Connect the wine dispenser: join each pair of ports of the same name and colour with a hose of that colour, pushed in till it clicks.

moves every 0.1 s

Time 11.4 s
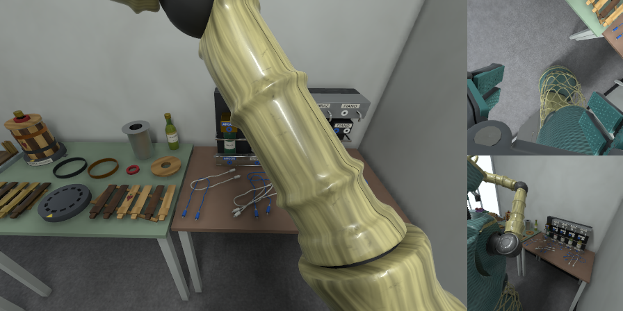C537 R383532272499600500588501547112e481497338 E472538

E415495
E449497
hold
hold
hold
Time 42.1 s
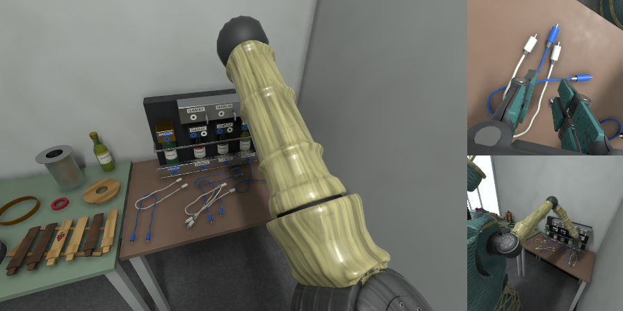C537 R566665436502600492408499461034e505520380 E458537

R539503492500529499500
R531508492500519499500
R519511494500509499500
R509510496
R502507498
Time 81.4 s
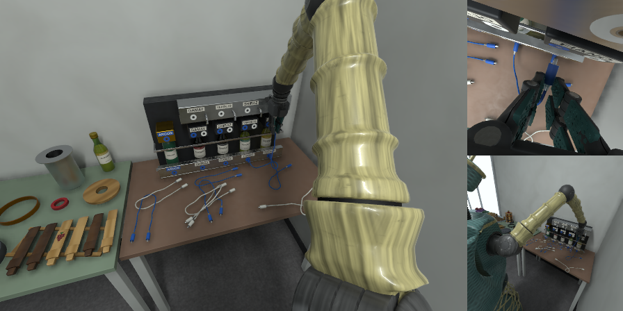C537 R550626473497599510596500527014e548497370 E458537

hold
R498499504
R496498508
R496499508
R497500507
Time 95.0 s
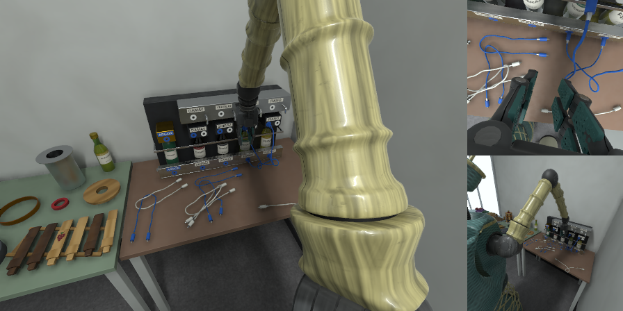C537 R511621440499599511600500507034e522478351 E458537

R465533472499530500500
R465538481499531501500
R469542488499531501500
R472545493499531500500
R476547499499531500500
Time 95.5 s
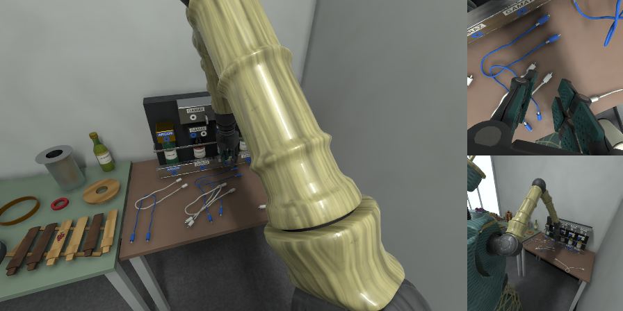C537 R494644431505600508587499450034e490489352 E458537

R480548504500530501500
R487547506500526501500
R492544507500520501500
R495535506500512501500e487531515
R498526504501505501500
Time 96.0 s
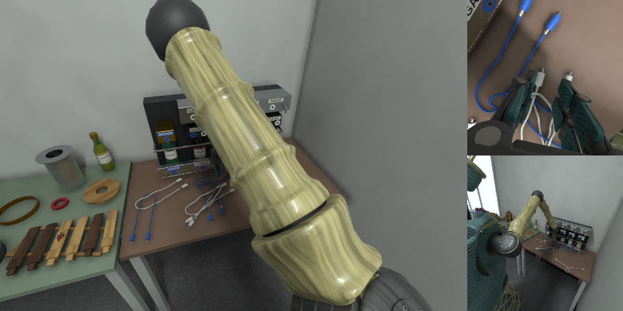C537 R489667435507600505562499421034e474511361 E458537

R500515503501502500500
R501508501
hold
hold
hold
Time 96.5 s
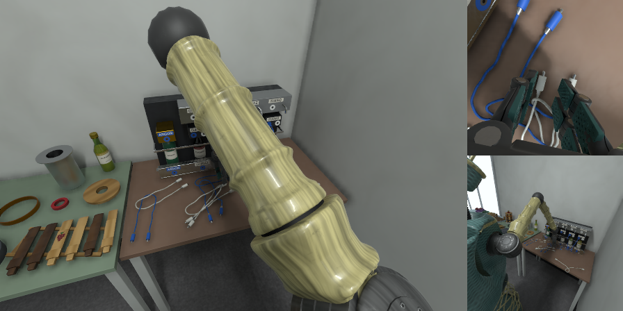C537 R489670435507600505561500421034e474515363 E458537

hold
R501505503500499500494
R502511505
R503518505500499501500
R502523504500498501500
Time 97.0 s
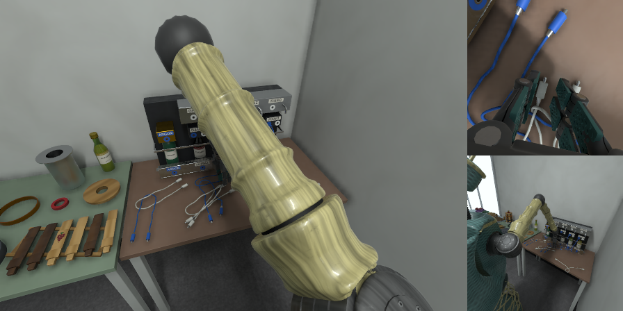C537 R490676437506600505562500422028e475519366 E458537

R501521502
R500515500500500500500
R500509499
R499504498
R495501495
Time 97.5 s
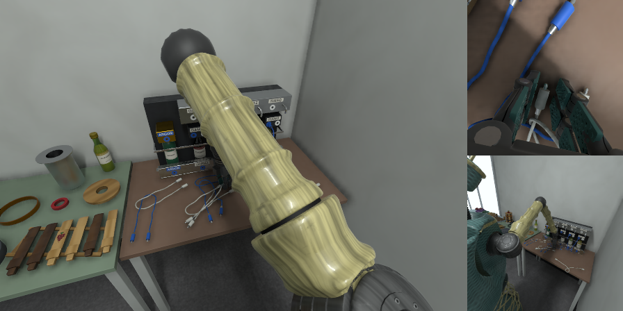C537 R489683437506600505562500422028e476524370 E458537

R490500491
R485500488
R483501487
R486501490
R492502493
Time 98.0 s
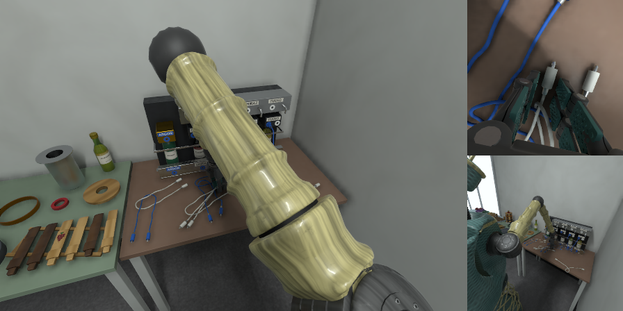C537 R483683432506600505563500422028e471523366 E458537

hold
R499502498
hold
hold
R499502499500500500490
R499502499500500500490
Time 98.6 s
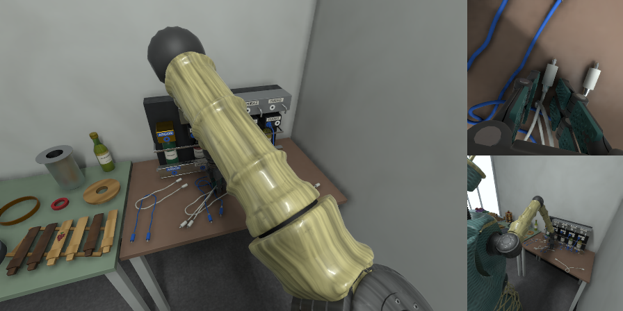C537 R482683432506600505563500422023e471523366 E458537

R499502499500500500490
R500501500500500500492
hold
hold
R503497502
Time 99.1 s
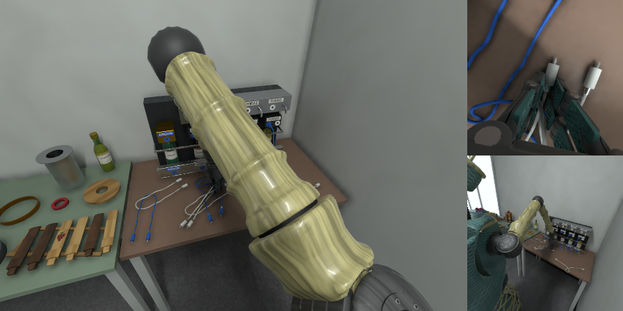C537 R482683432506600505563500422014e471523366 E458537

R507491505
R516487512
R528487520500499500500
R530480518499498501490
R521465507499496501500
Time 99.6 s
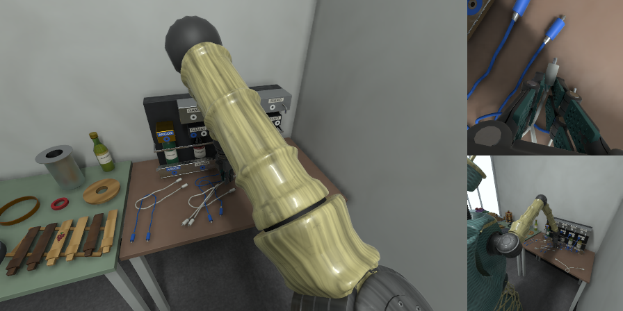C537 R493674438505600504564500423014e479519368 E458537

R509452493499494501500
R499448482499492501500
R493450479499491501500
R491452478498490501500
R489454478497490501500
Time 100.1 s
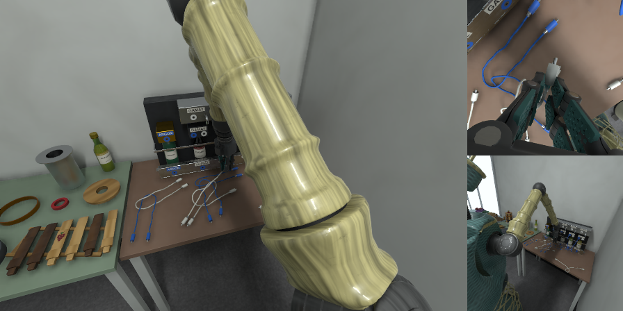C537 R492648429501600503576501435013e486496356 E458537

R487454476497490501500
R485454475497489501500
R484455476497489501500e503470466
R483455477497490501500e503472466
R483455476496490501500e505473466
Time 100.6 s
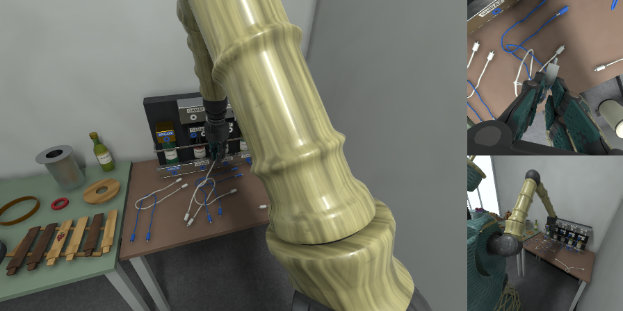C537 R484623416499600499587500451013e489478338 E458537

R484455477496489501500e507475467
R484454478497489502500e509476467
R486453480497489501500e511477467
R488452482497490501500e512480469
R489450484496490501500
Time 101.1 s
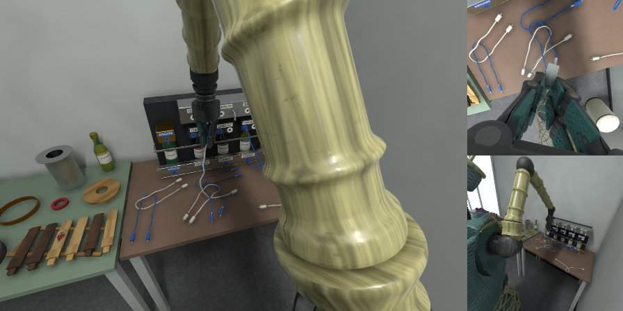C537 R477597406497600493595501470013e494465319 E458537

R490449486496489501500
R493449489497489500500
R497448492497490500500
R504448496497492500500
R514450500497493500500
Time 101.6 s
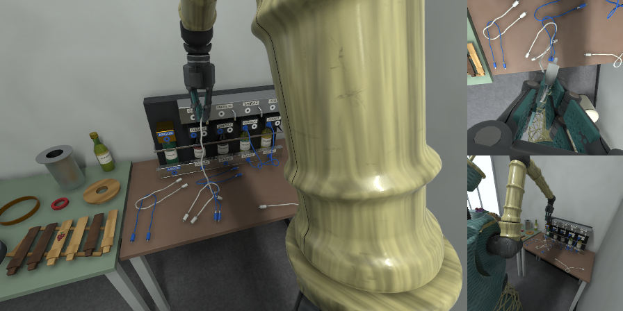C537 R476569401499599488599500488013e503457306 E458537

R525459503498494500500
R534472507498496500500
R534484508
R529494508
R519499505
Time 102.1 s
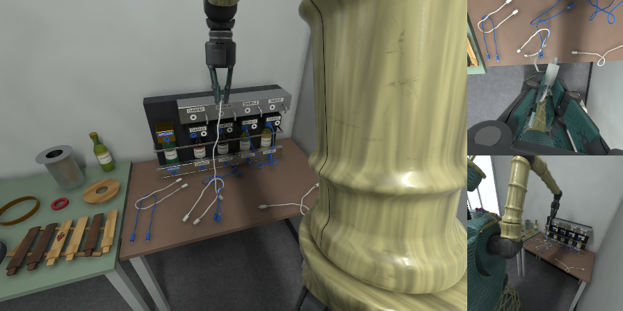C537 R492558405499599486600500492013e516454305 E458537

R511499503
R505499501
hold
hold
hold
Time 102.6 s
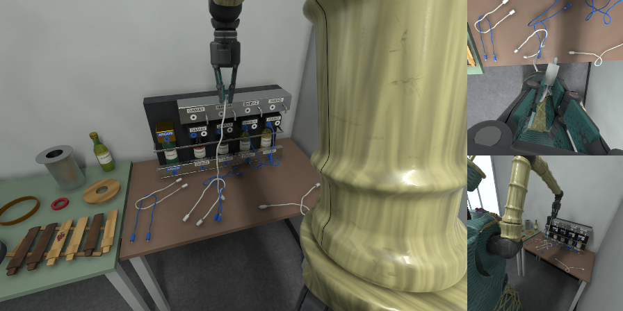C537 R494558405499599486600500492013e517454305 E458537

hold
R500499500
hold
hold
hold
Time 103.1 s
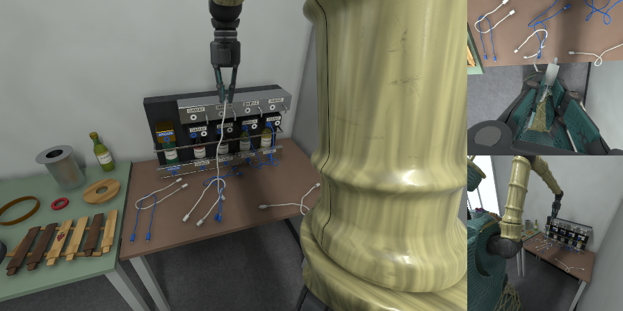C537 R495558406499599486600500492013e517454305 E458537

R492493501
R484486503499499500500
R479481505495495500500
R479480506490492501500
R482481507487491501500
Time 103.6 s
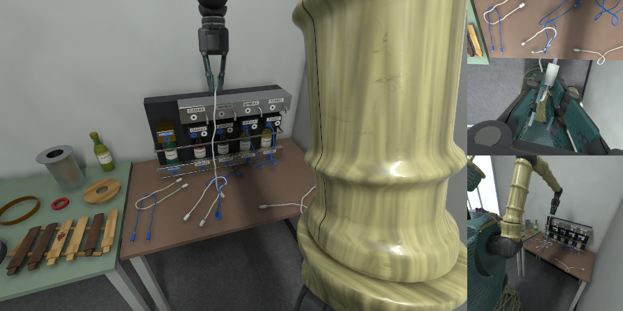C537 R486550408500597476600500501013e516455310 E458537

R484482507488491500500
R483483505491493500500
R482484503495496500500
R487489501
R493494501
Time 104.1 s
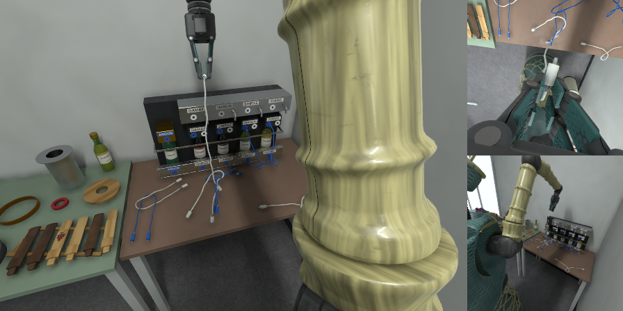C537 R478542410503594466599500510013e513459319 E458537

R498498500500500500500
hold
hold
hold
R500499500
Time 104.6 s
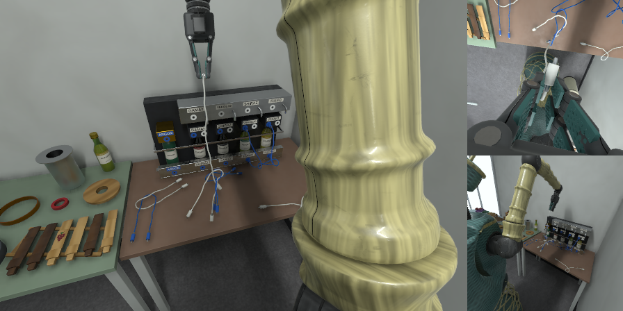C537 R478542411503594466599500510013e513460319 E458537

hold
hold
hold
hold
hold
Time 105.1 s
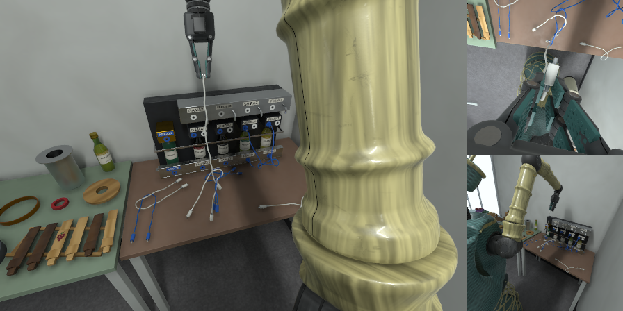C537 R478542411503594466599500510013e513460319 E458537

hold
hold
hold
R498499499500499500500
R492500498500496501500
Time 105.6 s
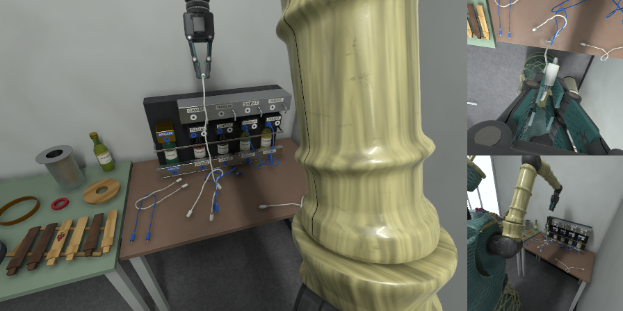C537 R477542411503594466599501511013e513460319 E458537

R486501497501490501500
R484502497502481503500
R486502496502473505500
R490503497502468506500
R492503498502466507500
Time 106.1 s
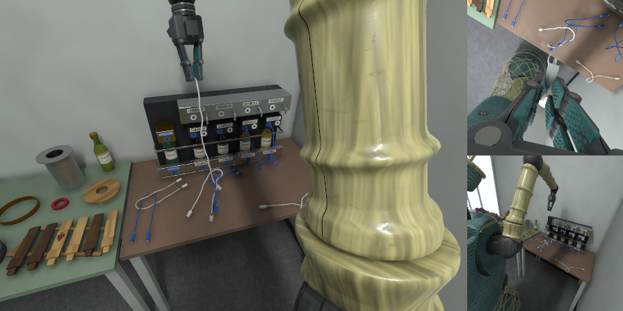C537 R470544409510596473584507554013e515460320 E458537

R491503498501465507500
R491503497500466507500
R492504497499466507500
R493504497498466507500
R493505496497466506500
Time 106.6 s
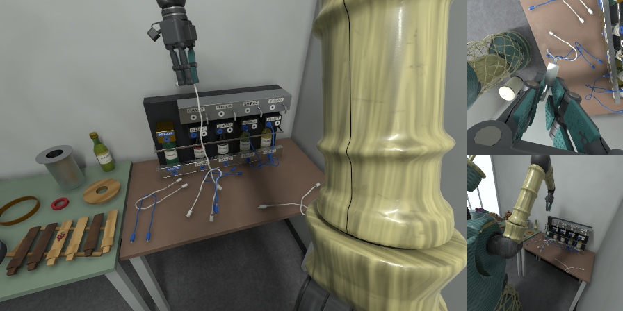C537 R466546408513597479532516594013e527461326 E458537

R493505495496466506500
R494505494495466505500
R496505493494467504500
R497506492494467504500
R498506492494466504500
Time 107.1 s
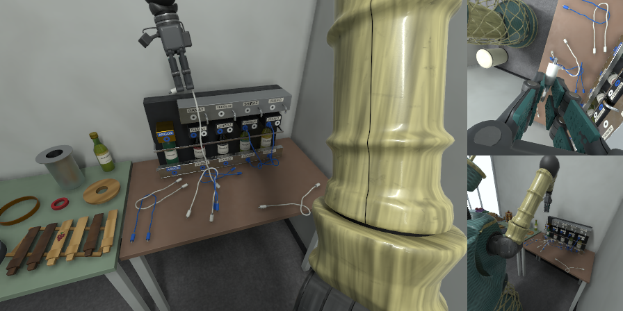C537 R463549404517596480468525591013e536465334 E458537

R499505492493466502500
R499504492493467501500
R499505490494469500500
R501505489494472500500
R503504487495479499500
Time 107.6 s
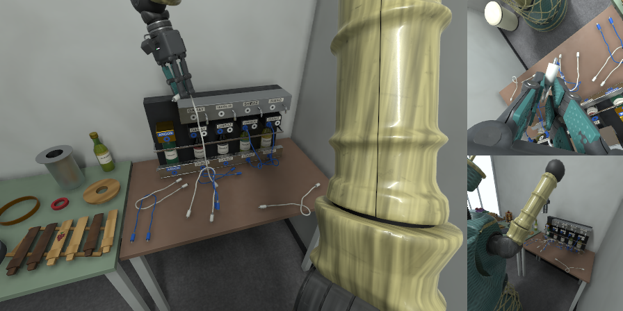C537 R464552400527594482423533555013e542470342 E458537

R505504487497485499500
R504502490499492500500
R503501493499497500500
R501500496
hold
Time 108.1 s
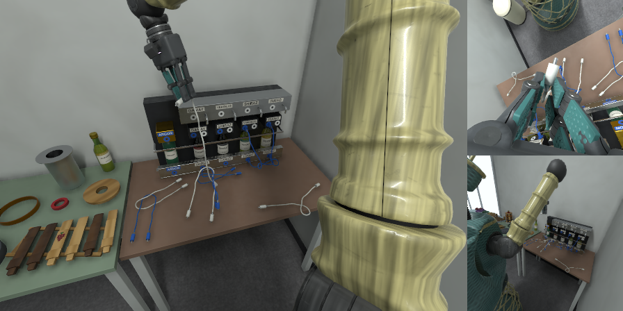C537 R465553396530594483418534546013e545470341 E458537

hold
hold
hold
R500500500
hold
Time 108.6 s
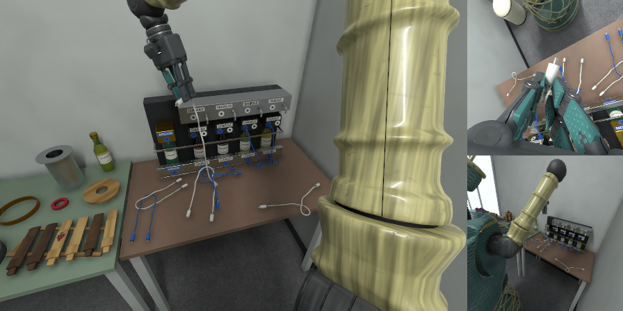C537 R465553396530594483418535546013e545470341 E458537

hold
hold
hold
hold
R505505506
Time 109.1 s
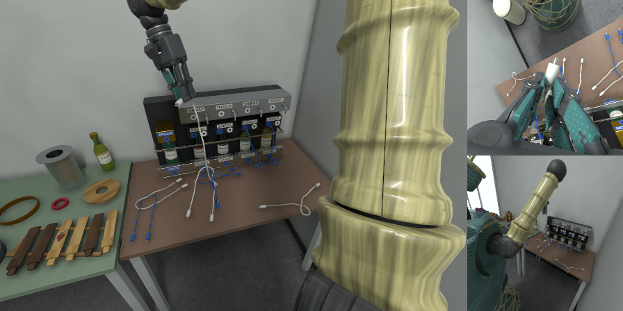C537 R465553396530594483418535546013e545470342 E458537

R511512513501500500500
R519519522501503501500
R525524527501506502500
R531528529501513504500
R534529528503519506500
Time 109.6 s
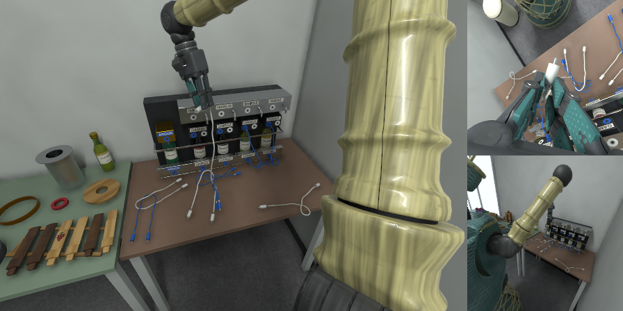C537 R478566409523595480424530558013e552475347 E458537

R535527525505525508500
R536526522506530509500
R535525520508531509500
R534525518509532508500
R533524516509532507500
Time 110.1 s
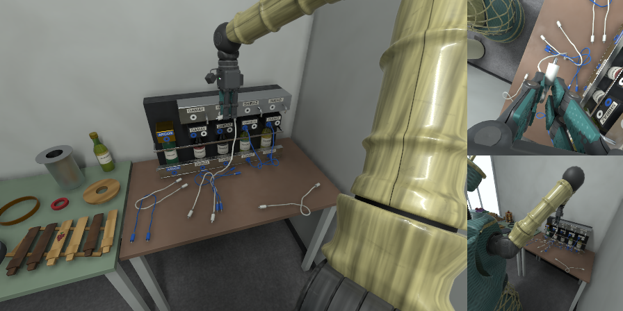C537 R497581421497599487466511593013e572479346 E458537

R533524515510531506500e525497485
R533524514511531504500e504485479
R532523513511531503500e476472473
R530522512512531502500e464472476
R529522512513531500500e462477483
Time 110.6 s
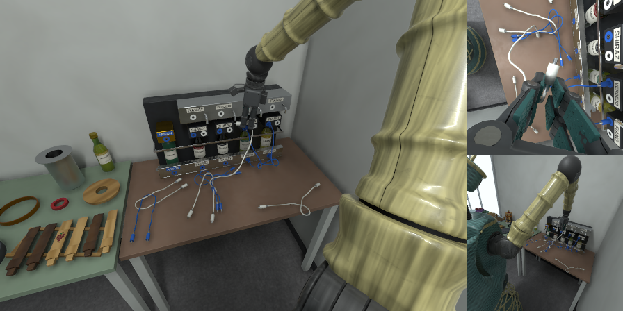C537 R515595429489599512524491597013e570471335 E458537

R529522513512531498500
R528523515512531497500
R525526518511531496500
R520525519511531495500
R517525522510530493500e411514518
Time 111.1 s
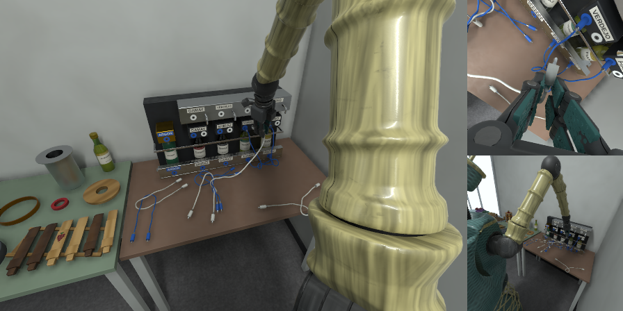C537 R530609439508594533572471563013e537466337 E458537

R513526526509529492500e415525524
R507528532508525492500e421536529
R502528537506521493500e429543532
R496526539504515495500
R493522539502509496500
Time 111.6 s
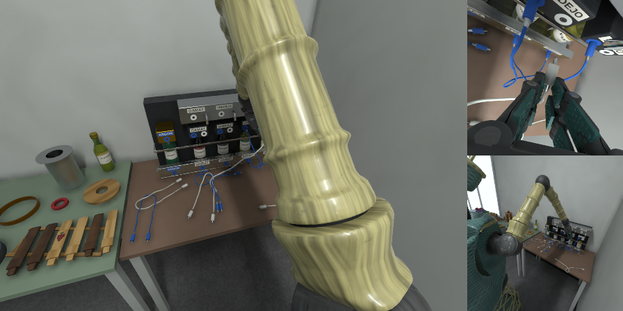C537 R533623457532588535587458527013e502485352 E458537

R494517532501504498500
R494511524
R494506515
R495502508
R497500503
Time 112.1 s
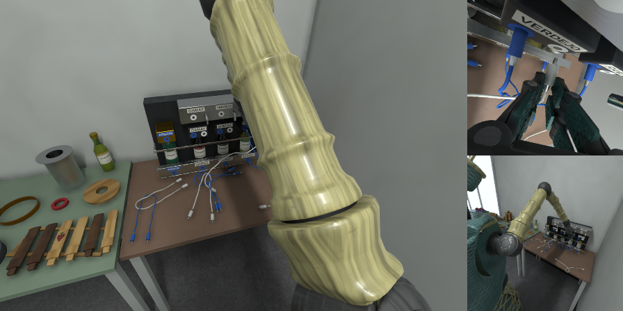C537 R531628468534588534587457525013e498495361 E458537

hold
hold
hold
hold
hold
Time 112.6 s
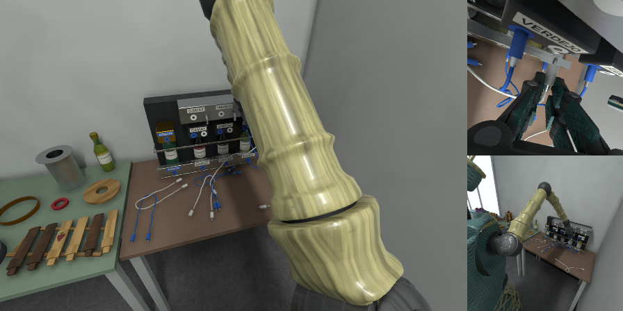C537 R531628468534588534587457525013e498495361 E458537

hold
hold
hold
hold
hold
R497498503496502498500
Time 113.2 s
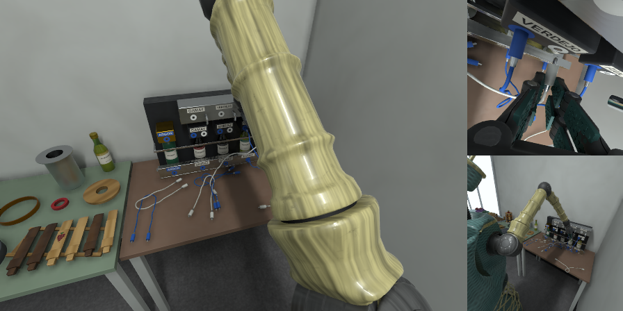C537 R531628468534588534587457525013e498495361 E458537

R495497507493504497500
R496499508495503498500
R498500507
R498499507
R497498508
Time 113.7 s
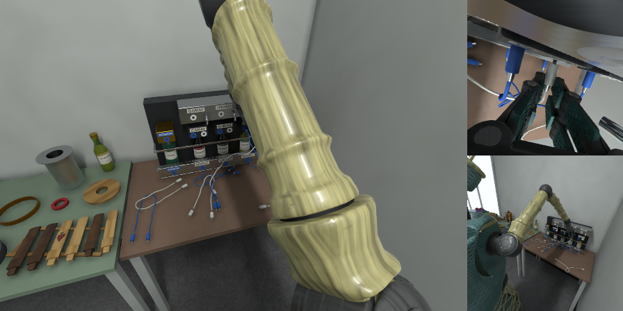C537 R529627472538589526586456525013e498499365 E458537

R497500507
R498500506
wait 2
R498500507
R497500509503499501500
R496500512
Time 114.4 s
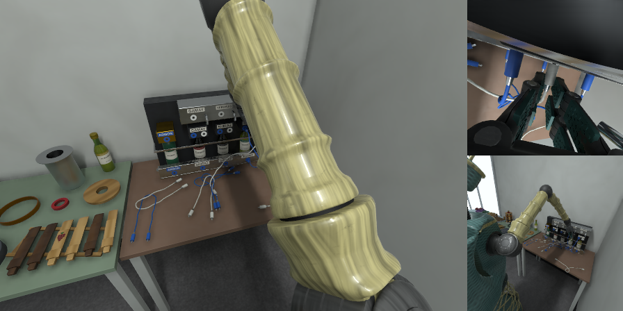C537 R529627473537589527586456525014e499500365 E458537

R496499512
hold
hold
R499500505502499500500
R501500498502500500500
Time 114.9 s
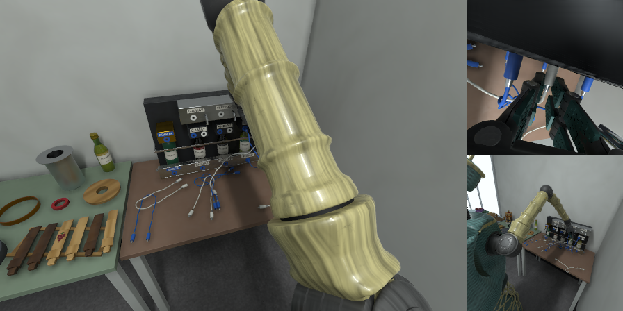C537 R529627473538589526586456525013e499500366 E458537

R501500497501500500500
R500500497
hold
hold
R500500497500500500510
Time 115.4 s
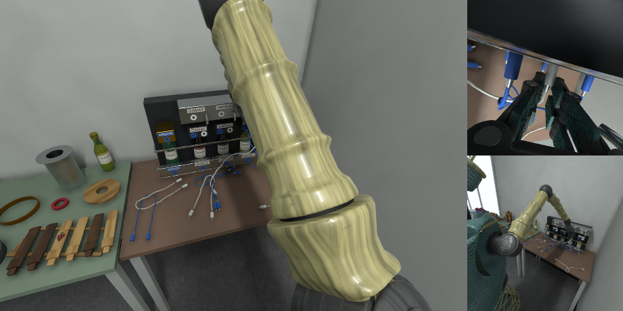C537 R529627472538589527586456524013e498499364 E458537

hold
hold
hold
R499496496
R498489489
